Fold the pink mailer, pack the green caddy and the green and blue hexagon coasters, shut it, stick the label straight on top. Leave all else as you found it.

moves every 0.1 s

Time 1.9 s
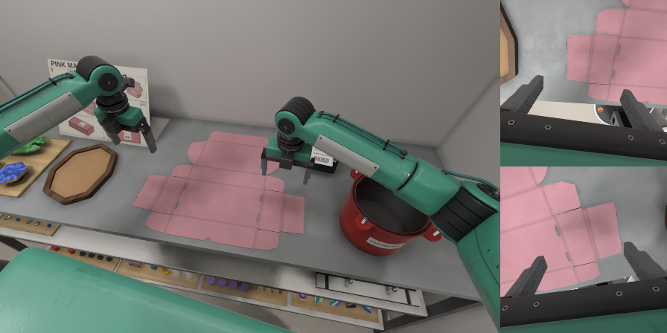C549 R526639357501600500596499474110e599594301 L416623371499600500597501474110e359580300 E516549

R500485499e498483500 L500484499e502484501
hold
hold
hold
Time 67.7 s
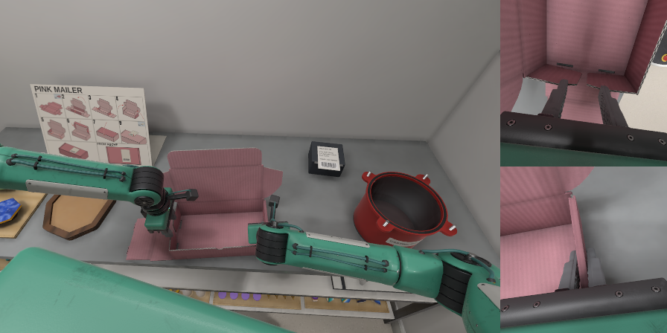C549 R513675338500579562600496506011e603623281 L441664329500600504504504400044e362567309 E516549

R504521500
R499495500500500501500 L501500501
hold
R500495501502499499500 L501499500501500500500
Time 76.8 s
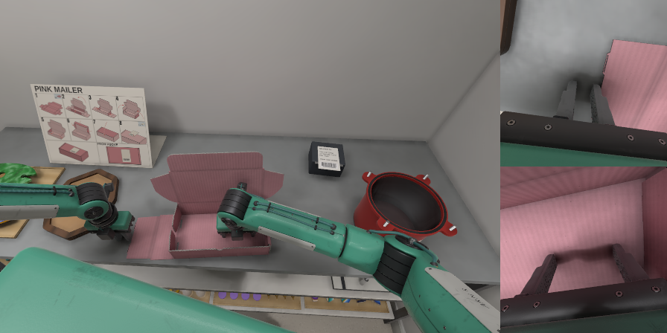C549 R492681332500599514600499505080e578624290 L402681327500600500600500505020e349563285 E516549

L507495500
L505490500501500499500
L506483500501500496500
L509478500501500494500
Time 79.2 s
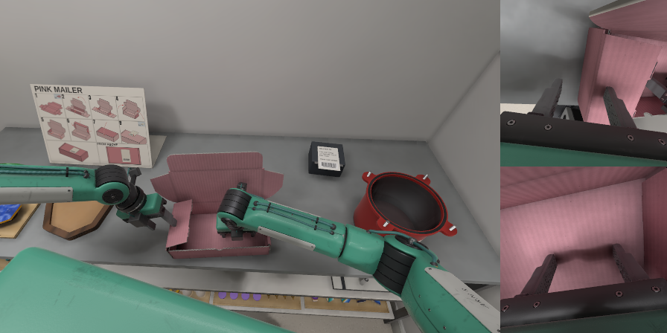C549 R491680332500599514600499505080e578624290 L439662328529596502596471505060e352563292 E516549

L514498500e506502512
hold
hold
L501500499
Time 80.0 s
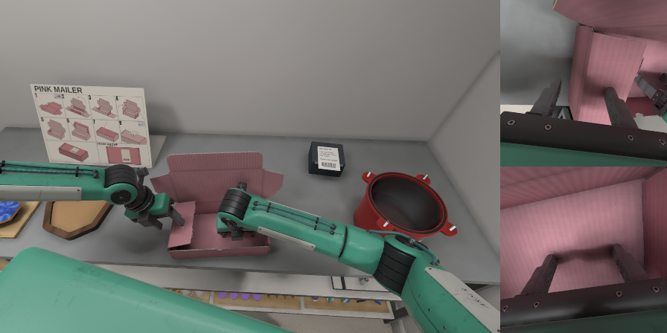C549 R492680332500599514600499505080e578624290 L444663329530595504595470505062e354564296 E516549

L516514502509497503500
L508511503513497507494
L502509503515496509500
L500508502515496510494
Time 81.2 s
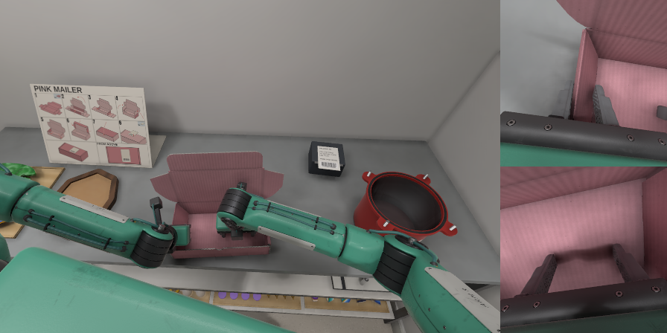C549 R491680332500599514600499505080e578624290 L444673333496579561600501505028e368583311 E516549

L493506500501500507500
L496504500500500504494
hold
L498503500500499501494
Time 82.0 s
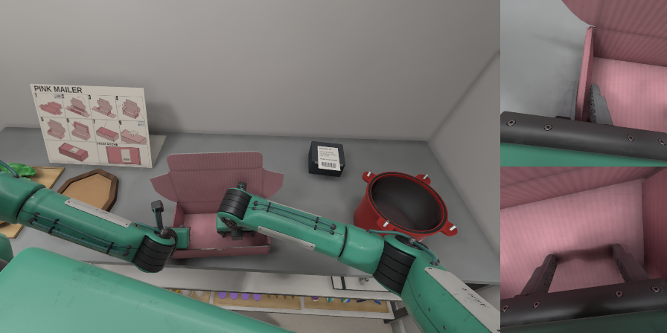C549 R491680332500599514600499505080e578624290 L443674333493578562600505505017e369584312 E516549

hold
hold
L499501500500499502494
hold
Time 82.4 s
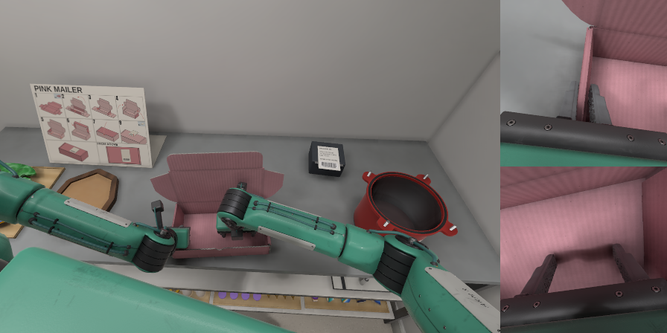C549 R492680332500599514600499505080e578624290 L443674333494578562600505505015e369584311 E516549

hold
L500501500
L500501500500499503495
L500501500500500503504
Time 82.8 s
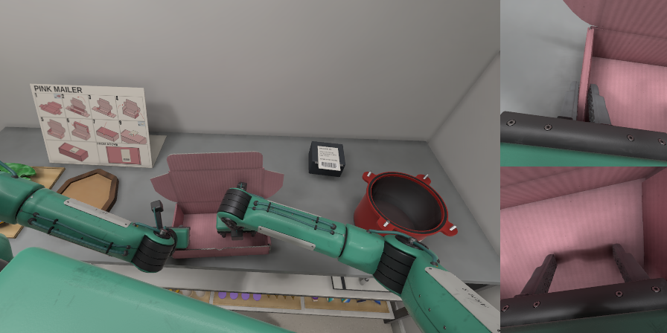C549 R492680332500599514600499505080e578624290 L443674333493578562600505505014e369584311 E516549

hold
L501501500499499503504
hold
L501501500
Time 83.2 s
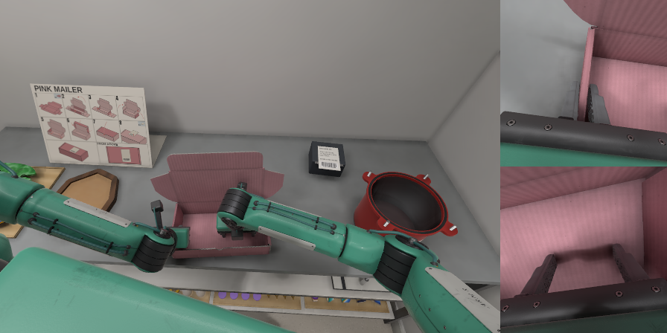C549 R492680332500599514600499505080e578624290 L443674333493578562600505505013e369584311 E516549

L501501500500500503504
hold
hold
L502501500500499502504
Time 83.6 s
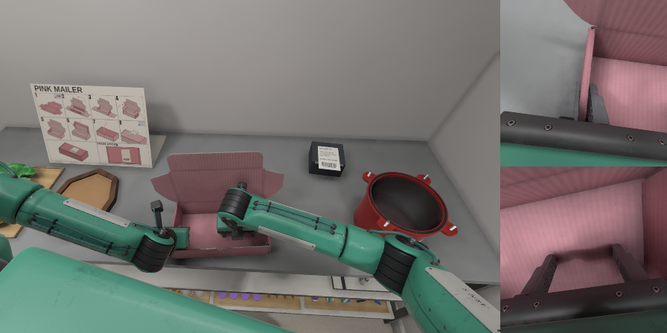C549 R492680332500599514600499505080e578624290 L443674333493578562600505505012e369584311 E516549

hold
L502501500
L502501500500500503504
hold
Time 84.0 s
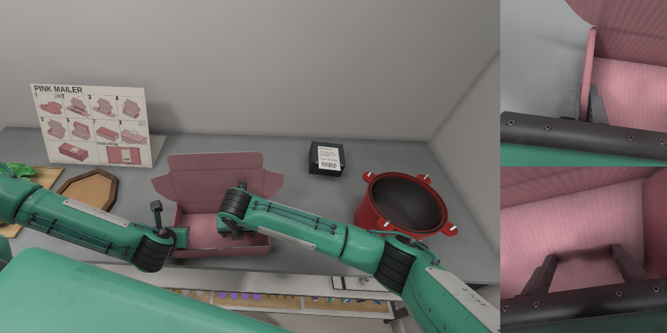C549 R492680332500599514600499505080e578624290 L443674333494578562600504505010e369584311 E516549

hold
hold
hold
hold
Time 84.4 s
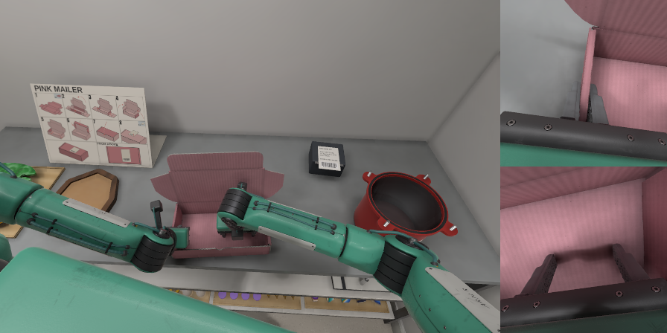C549 R492680332500599514600499505080e578624290 L443674333493578562600505505010e369584311 E516549

L502501500500499503507
L502502500
L503505500
L503508501500500502507
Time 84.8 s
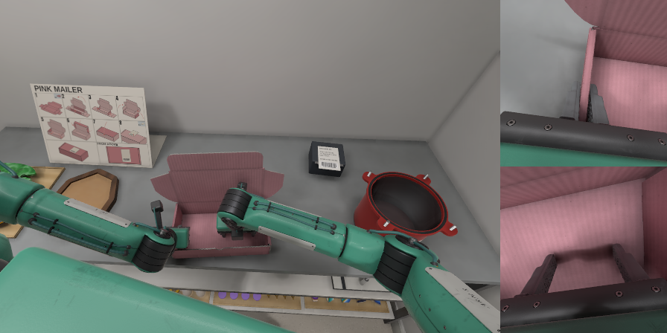C549 R492680332500599515600499505080e578624290 L442674333492578562600505505011e369584312 E516549

L503511501e508505507
L503512500499500502507e509505508
L503514501
L503515501
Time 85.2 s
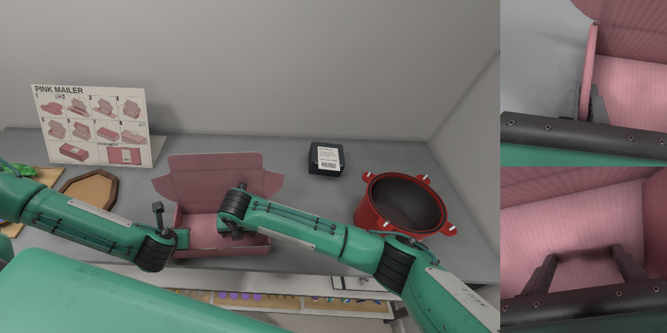C549 R492681332500599515600499505080e578624290 L442676333492579561600505506012e370585313 E516549

L503517502
L503518503502501502507
hold
hold
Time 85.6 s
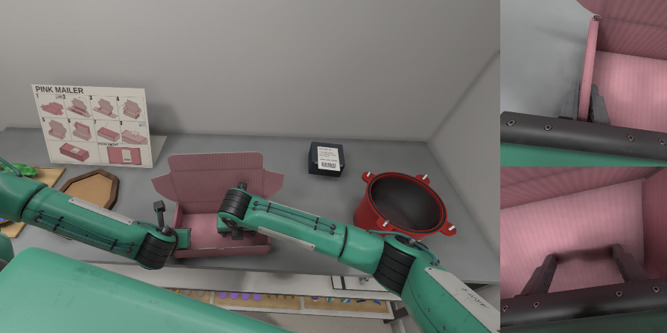C549 R492681333500599515600499505080e578624291 L443678333493581558600505505013e370584313 E516549

hold
hold
hold
E512500
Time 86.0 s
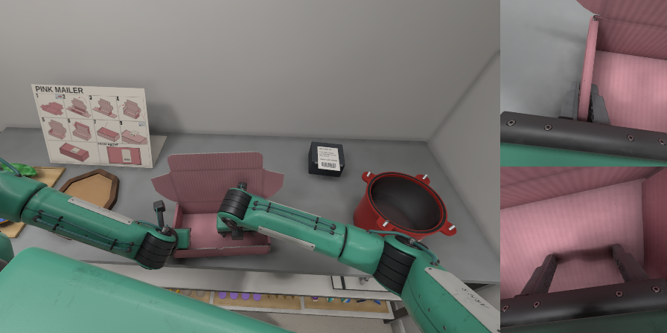C549 R492681333500599515600499505080e578624291 L443678333493582558600505505013e369584313 E516549

E538500
E567500
E585500
E581500
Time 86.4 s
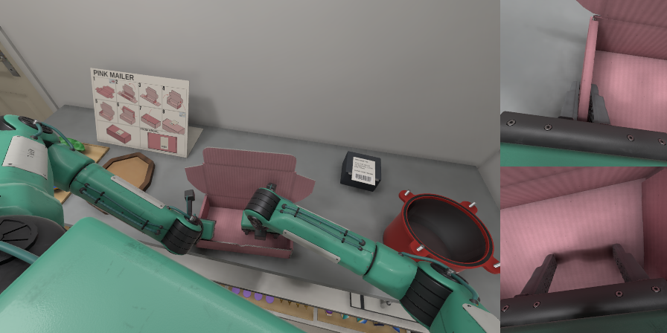C549 R515681332503599515598499483080e590624272 L467678343506582558598505483013e391584340 E529549

L503515504 E557500
hold
hold
hold
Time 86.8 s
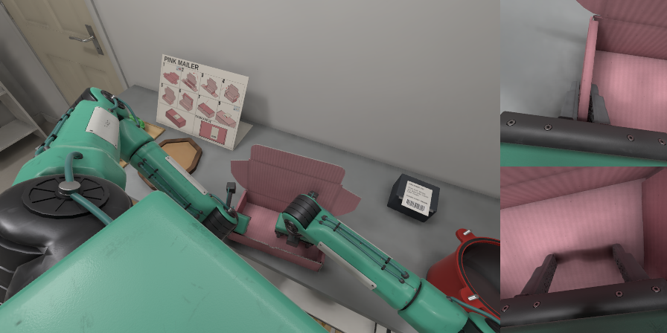C549 R535681328506599514593499464080e597624254 L490678348517582555593505464013e415584359 E540549

hold
hold
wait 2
L503506502507500500510
L503497501507500500521
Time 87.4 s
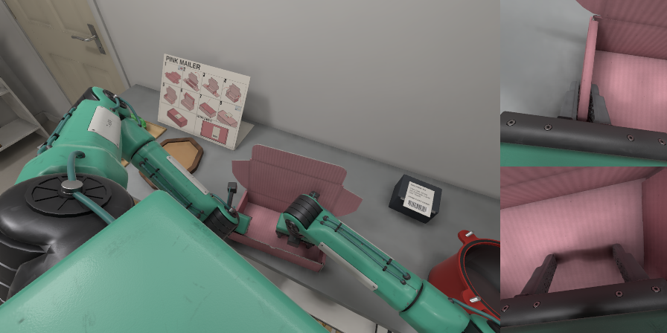C549 R535680327506599513593499463080e596624253 L490677347518581555593505463026e415584359 E540549

L503492500506500499500
L502488499503499498506
L498480495496499500500
R501505499499500500495 L496472493489500503500e483474499
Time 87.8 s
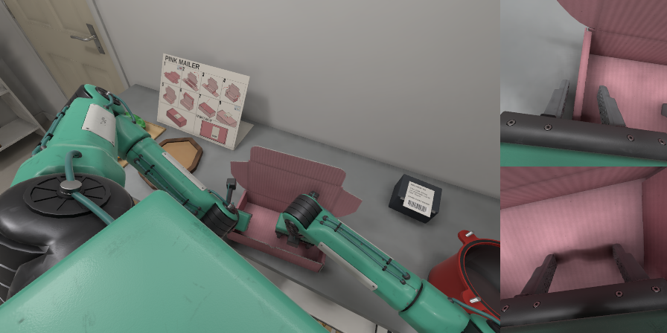C549 R534680327506599513593499463080e596624253 L490670345518583553593503464040e412582358 E540549

R501492499494500502500 L495466490482504507500e479465497
R501476500490500504479 L496464488480510509500e477464494
R500461500495500502500 L498473489484518509500
R499457498503500499482 L499486491490526509500
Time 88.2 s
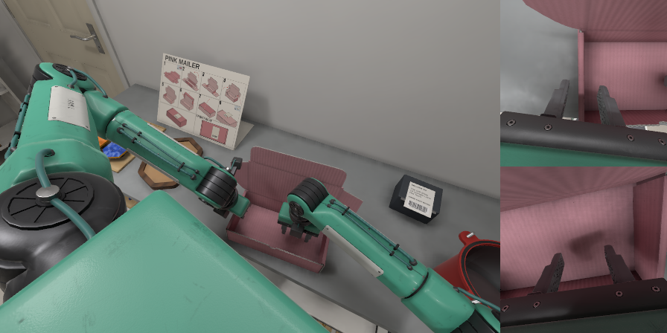C549 R534669326503600505593499463048e596620256 L489658341514595528584503446040e403569355 E540549

R499458497507500497500 L499494494495530509500
R500461498507500497500 L499497496497531508500
R501476499505500498500 L500499497497530507500
L500499498497530507500
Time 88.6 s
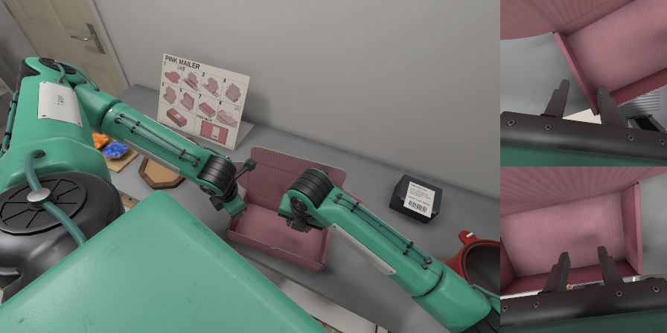C549 R534656326506599514593500463040e599616257 L489657339514598516550507414040e401565354 E540549

L500499498498531507500e504493503
R500500499 L499500497498531507500
L499500497498531507500
L499500497498531507500
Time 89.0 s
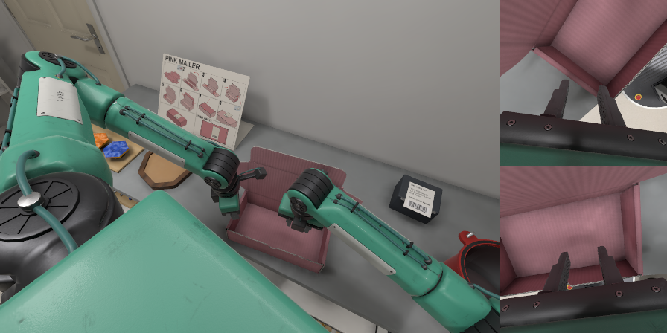C549 R534656326506599513593499463040e599616257 L488657339510599507506507400040e402563355 E540549

L499500497498531507500
L499500498498531507500e511496507
L499500498498530506500
L499499498498528506500
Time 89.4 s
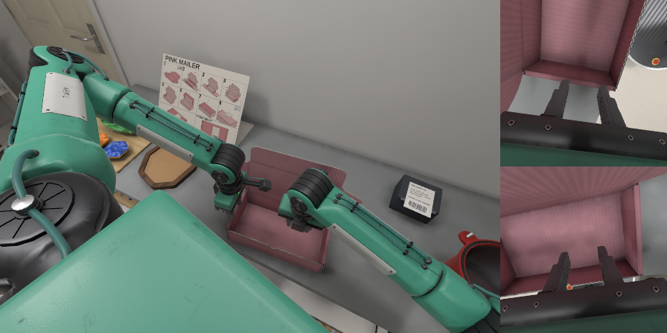C549 R534656326506599513593499463040e599616257 L488657338502600501461502408040e406562357 E540549

L499499498499518504500
hold
hold
hold
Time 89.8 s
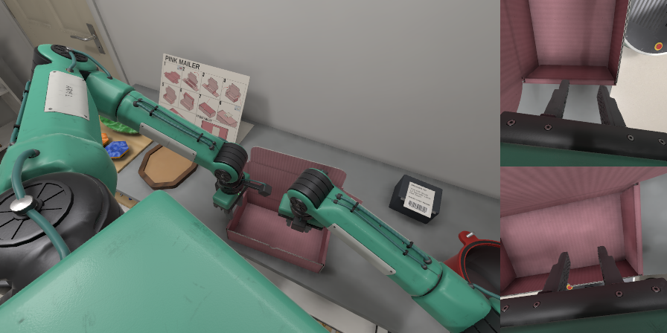C549 R534656326506599513593499463040e599616257 L487657338500600500451500413040e407561358 E540549

B500503501
B499511505
B497522510
B495533516
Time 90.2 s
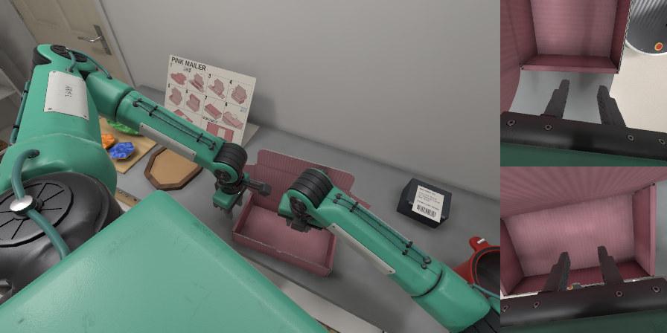C549 R533656327505599514593500463040e599616257 L486657339500600500451500413040e408561359 E540549

B494543521
B493551525
B492557527
B492561529
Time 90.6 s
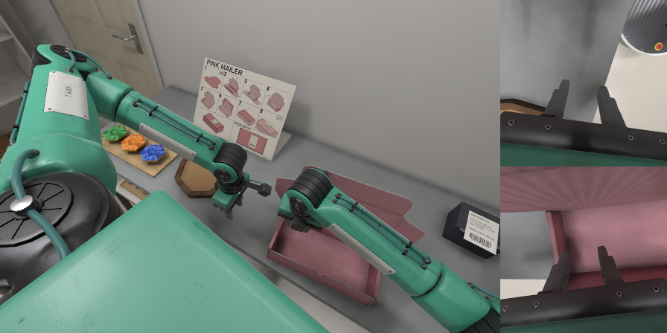C549 R534656326506599513593499463040e602616254 L487657338500600500451500413040e411561357 E540549

B492562530
B491562530
B491558528
B493553525
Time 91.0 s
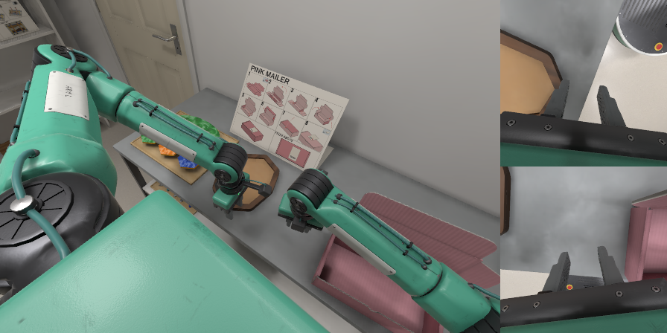C549 R534656326506599513593499463040e603616254 L488657338500600500451500413040e412561357 E540549

B494546522
B495537518
B497525513
B499513507
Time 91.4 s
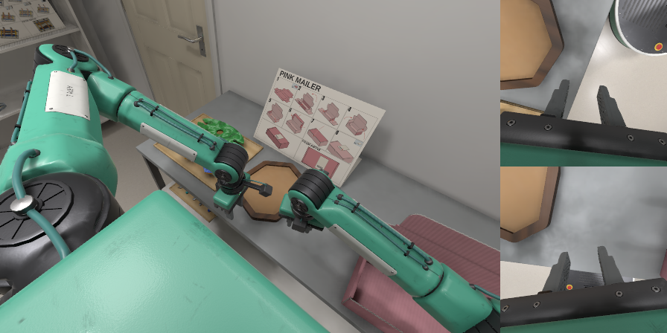C549 R535656326506599513593499463040e602616255 L488657338501600500451500413040e410561358 E540549

hold
hold
hold
hold
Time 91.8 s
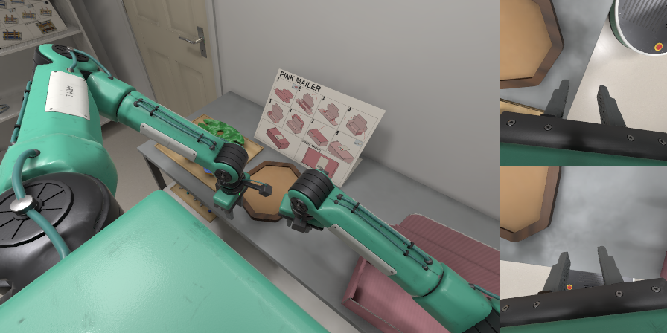C549 R534656326506599514593500463040e599616257 L487657338500600500451500413040e407561359 E540549

hold
hold
hold
hold
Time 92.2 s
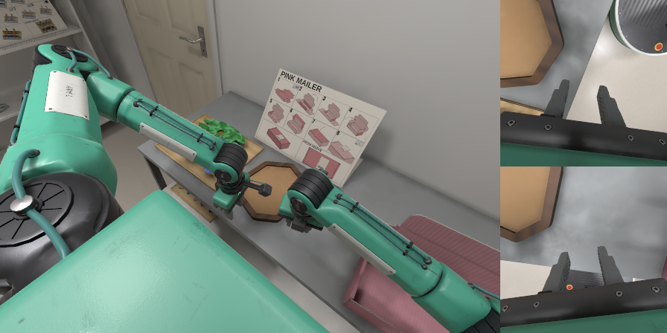C549 R534656326506599513593499463040e599616257 L487657338500600500451500413040e408561358 E540549

R515497481500502501500 L494499519500501500503
R529495464499505501500 L488499541500502500504
R536494457498506501500 L486499549500502500500
R536494457498506501500e532502464 L486499548500502500503
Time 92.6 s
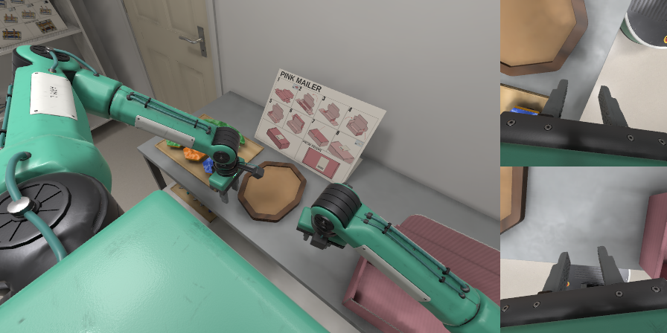C549 R546654313505599511590500457040e609618247 L483658355500600500449500414047e402560355 E540549

R536494457498506501500e532500461 L486500549501503500500
R536494457498506501500e534493461 L487500549501503500500
R536495457498506501500e534490459 L487499549500502501500
R536495457498506501500e530491457 L487498548500502501505
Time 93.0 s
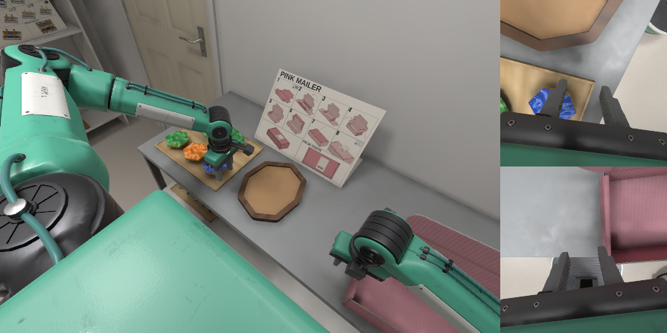C549 R561652295505599509586501449040e623616230 L477658376500600499446499416053e399559353 E540549

R537495457498505501500e527491453 L486499548501502500500
R537495458498504501500e525489450 L486500548501502500500
R538496459498504501500e523486449 L486499548501503500500
R539496460498503501500 L487499548501503500505
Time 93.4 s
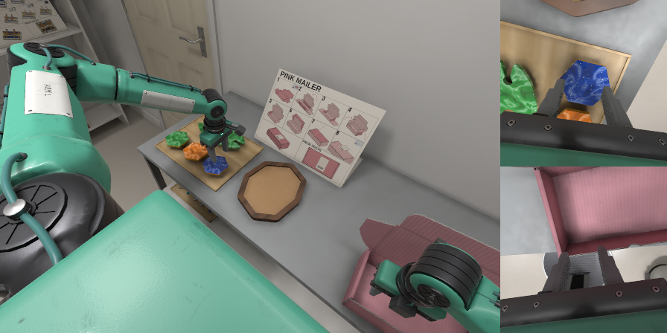C549 R578650278503600506583501444040e635611208 L470658398500600500442500418058e401559355 E540549

R540496462 L487499548500502500500
R541497463499501500500 L487499548500502500500e520500512
R541498462498501500500 L487499548501503500500e523500513
R542497463 L487499548501502500505
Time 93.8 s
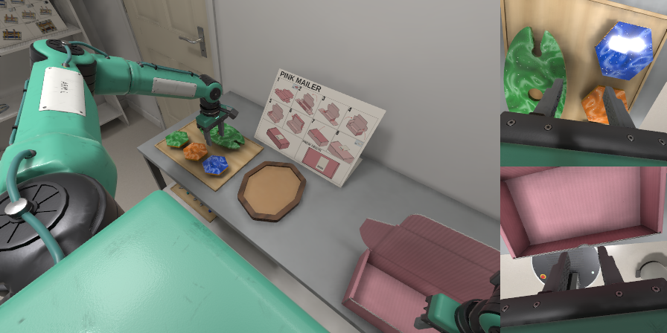C549 R595649262503600504582500443040e641602184 L464659419500600499440500420063e408559359 E540549

R541497463499500501500 L487499547501502501500
R541497464499500501500 L488500543501502501500
R542497463498500501500 L493499527
R542497463 L497499509501501500500
